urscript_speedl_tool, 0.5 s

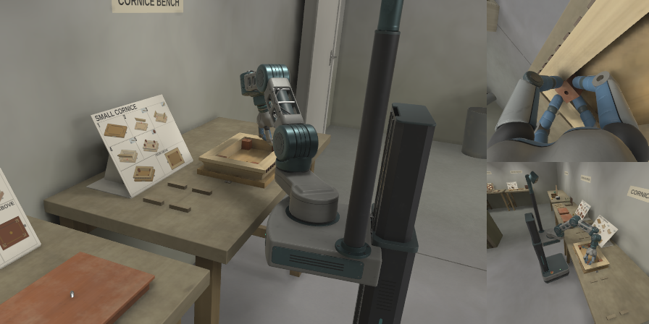R 175 562 1809, 38 91 16, -86 29 42, 33, tips 0 -26 157, 25 0 157, 0 26 157, -27 0 157. Base. Camera 642, 2 34 94, 100 -5 0

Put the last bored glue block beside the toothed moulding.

speedl(in_tool([-0.001, -0.001, -0.004, 0.00, 0.00, 0.00]), a=5)
rq_move(192)
set_thumb([0.000, -0.028, 0.009])
set_index([0.040, 0.000, 0.014])
set_middle([0.000, 0.040, 0.013])
set_ring([-0.040, 0.000, 0.013])
set_base([0.000, 0.000, 0.000])
